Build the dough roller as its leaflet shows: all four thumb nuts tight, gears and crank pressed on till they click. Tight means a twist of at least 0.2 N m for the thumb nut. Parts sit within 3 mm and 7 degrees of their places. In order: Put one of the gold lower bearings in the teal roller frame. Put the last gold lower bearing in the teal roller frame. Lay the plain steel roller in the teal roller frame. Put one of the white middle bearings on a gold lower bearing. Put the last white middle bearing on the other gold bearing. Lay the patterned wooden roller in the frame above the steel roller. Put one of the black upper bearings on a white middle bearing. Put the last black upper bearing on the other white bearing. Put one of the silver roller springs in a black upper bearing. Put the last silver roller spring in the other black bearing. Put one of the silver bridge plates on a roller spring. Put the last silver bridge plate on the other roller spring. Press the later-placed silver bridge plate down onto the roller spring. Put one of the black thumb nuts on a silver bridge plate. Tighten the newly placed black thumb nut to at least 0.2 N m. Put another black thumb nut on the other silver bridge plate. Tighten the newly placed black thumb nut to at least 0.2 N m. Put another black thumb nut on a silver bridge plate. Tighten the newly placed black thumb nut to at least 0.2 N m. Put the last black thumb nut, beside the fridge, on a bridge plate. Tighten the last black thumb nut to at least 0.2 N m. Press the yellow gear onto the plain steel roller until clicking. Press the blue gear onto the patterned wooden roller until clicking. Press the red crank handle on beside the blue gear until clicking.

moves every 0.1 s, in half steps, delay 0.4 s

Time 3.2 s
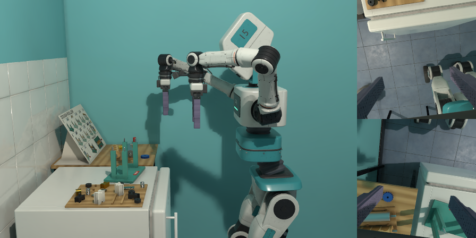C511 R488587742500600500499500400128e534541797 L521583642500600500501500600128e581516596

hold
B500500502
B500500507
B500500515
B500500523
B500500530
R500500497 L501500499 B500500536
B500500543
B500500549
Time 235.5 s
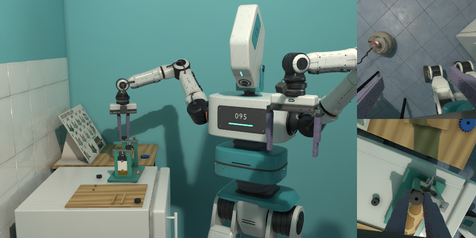C511 R436615717500600499600500499025e508529726 L587583531500600500418500557128e658516555

R500502500500564500509
R500502500500522500500
hold
hold
R500498500
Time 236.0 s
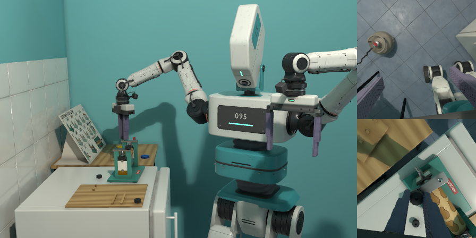C511 R436615717499600500560500420025e506520718 L587583531500600500418500557128e658516555

R500498500
hold
hold
R500500500500454500500
R500500500500408500500e510536534
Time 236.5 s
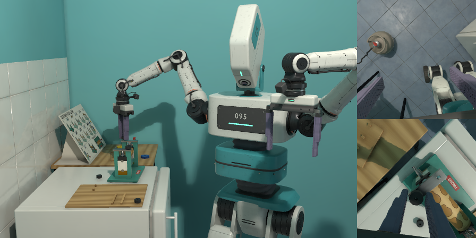C511 R436615717499600500559500419034e506519718 L587583531500600500418500557128e658516555

R500500500500392500500
R500500500500390500500
R500500500500390500500
R500500500500392500500e505538528
R500500500500392500500
R499502501501392501500
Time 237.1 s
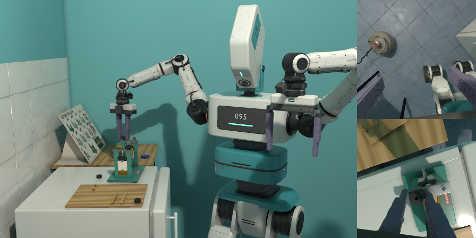C511 R436615717500600499593500462034e507525724 L587583531500600500418500557128e658516555

R500502500501392501500e502534520
R500500500501390499500
R500500500501390499500
R500500500500392500500
R500500500500392500500e501534516
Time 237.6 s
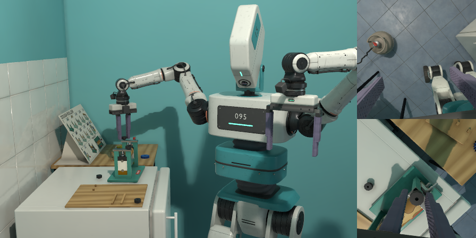C511 R435615717500600499579501561034e509535731 L587583531500600500418500557128e658516555

R500500500500392500500
R500500500500392500500
R500500500500390500500
R500500500500390500500e497528508
R499502501500392500500
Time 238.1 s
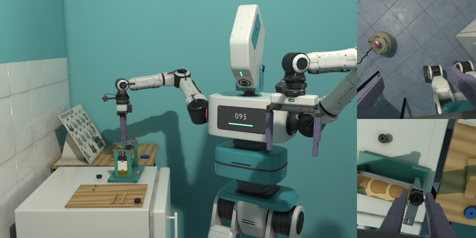C511 R435615717500600500476500597034e508545736 L587583531500600500418500557128e658516555

R501502501500392500500
R501500501501392499500
R500500500501390499500e493522504
R499500499500390500500
R500500500500392500500
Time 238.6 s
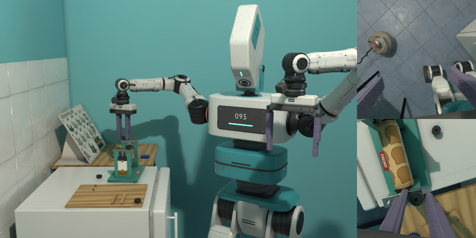C511 R435615717500600500407500537034e508551737 L587583531500600500418500557128e658516555

R501500501500400500466
R500500500500438500500
R500500500501478499500
hold
hold
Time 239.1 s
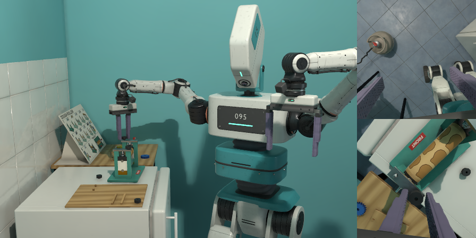C511 R435615717499600500421500438034e507556739 L587583531500600500418500557128e658516555

R500500500
hold
hold
R500500500499546501500e500500500
R500500500499594501500
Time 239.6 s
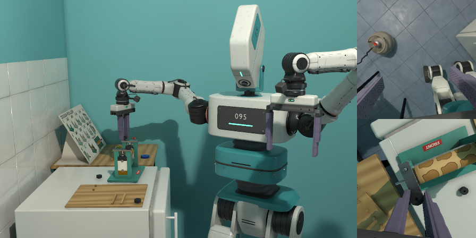C511 R436615717500600500441500419025e507557739 L587583531500600500418500557128e658516555

R500500500500608500500
R500500500500608500500e503486497
R500500500499610501500
R500500500500610500500
R500500500500610500500
R500500500499610501500e504482496
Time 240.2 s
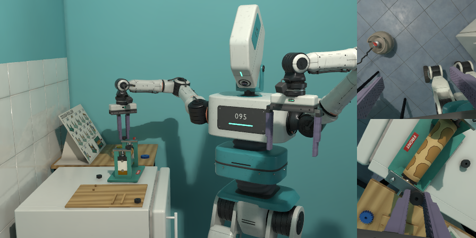C511 R436615717500600500402500482025e507554738 L587583531500600500418500557128e658516555

R500500500500608500500
R500500500500608500500
R500500500500610500500e505478493
R499500499500610500500
R499500499500610500500
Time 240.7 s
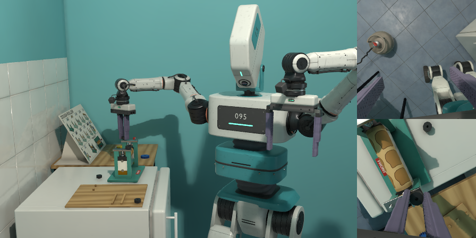C511 R436615717500600500436500577025e508548736 L587583531500600500418500557128e658516555

R499500499500610500500
R500500500500608500500e502474487
R499500499500608500500
R499500499500610500500
R499500499499610501500
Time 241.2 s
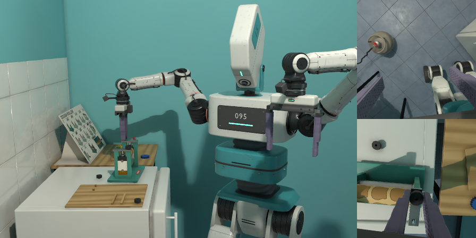C511 R436615717500600500535500594025e509540733 L587583531500600500418500557128e658516555

R500500500500608500500e498470480
R500500500500608500500
R499500501499610501500
R499500501500610500500
R499500501500608500500e491466470
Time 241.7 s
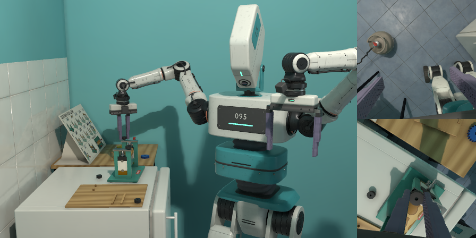C511 R436615717500600500599500517025e508531728 L587583531500600500418500557128e658516555

R499500501500600500514
R500500500500562500509
R500500500500522500500
hold
hold
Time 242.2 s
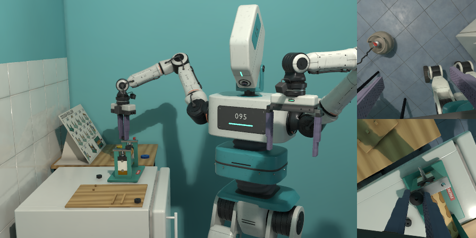C511 R436615717500600500566500425025e506521720 L587583531500600500418500557128e658516555

hold
hold
hold
R500500500500454500500
R500500500500408500500e510534534
